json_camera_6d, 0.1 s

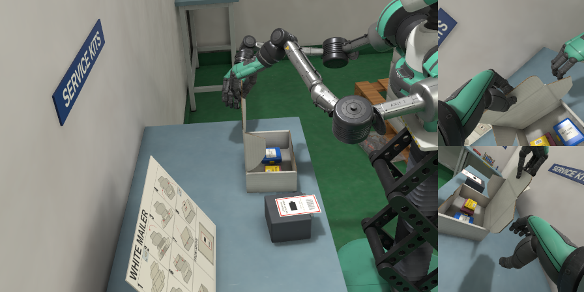R 69 -152 1732, -6 97 25, -35 22 -91, 70, tips 15 4 124, 21 89 126, 4 89 125, -12 90 122, -27 91 109. L 71 -160 1515, -6 83 56, 99 12 -7, 0, tips 15 -41 124, 20 -52 125, 6 -52 125, -13 -50 122, -28 -51 110. Base. Camera 1830, -7 -83 -55
{"right": {"position": [0.069, -0.152, 1.732], "rotation": [0.933, 0.144, -0.329, -0.355, 0.218, -0.909], "gripper": 0.070, "thumb": [0.015, 0.004, 0.124], "index": [0.021, 0.089, 0.126], "middle": [0.004, 0.089, 0.125], "ring": [-0.012, 0.090, 0.122], "little": [-0.027, 0.091, 0.109]}, "left": {"position": [0.071, -0.160, 1.515], "rotation": [0.128, -0.547, 0.827, 0.990, 0.122, -0.072], "gripper": 0.000, "thumb": [0.015, -0.041, 0.124], "index": [0.020, -0.052, 0.125], "middle": [0.006, -0.052, 0.125], "ring": [-0.013, -0.050, 0.122], "little": [-0.028, -0.051, 0.110]}, "base": [0.000, 0.000, 0.000]}

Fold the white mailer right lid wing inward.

{"right": {"position": [0.098, -0.152, 1.727], "rotation": [0.903, 0.184, -0.388, -0.421, 0.208, -0.883], "gripper": 0.070, "thumb": [0.015, 0.004, 0.124], "index": [0.021, 0.090, 0.126], "middle": [0.004, 0.090, 0.125], "ring": [-0.012, 0.089, 0.122], "little": [-0.027, 0.092, 0.108]}, "left": {"position": [0.071, -0.157, 1.518], "rotation": [0.125, -0.548, 0.827, 0.990, 0.119, -0.070], "gripper": 0.000, "thumb": [0.021, -0.080, 0.098], "index": [0.019, -0.028, 0.113], "middle": [0.005, -0.038, 0.118], "ring": [-0.012, -0.041, 0.119], "little": [-0.027, -0.048, 0.109]}, "base": [0.000, 0.000, 0.000]}
